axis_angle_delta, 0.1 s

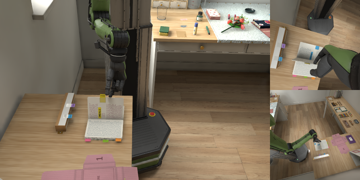R 440 -270 127, 60 -50 -62, -44 45 -78, 12, tips 15 28 125, 15 65 125, 7 44 74, -10 40 66. Base. Camera 1324 -504 827, -75 29 -60, 34 94 3

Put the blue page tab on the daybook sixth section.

position: 3.9 -1.3 0.0; rotation: -0.40 -0.23 0.89 6.5; gripper: 1.2; thumb: 0.0 0.0 0.0; index: 0.0 0.0 0.0; middle: 0.0 0.0 0.0; ring: 0.0 0.0 -0.1
base: 0.0 0.0 0.0
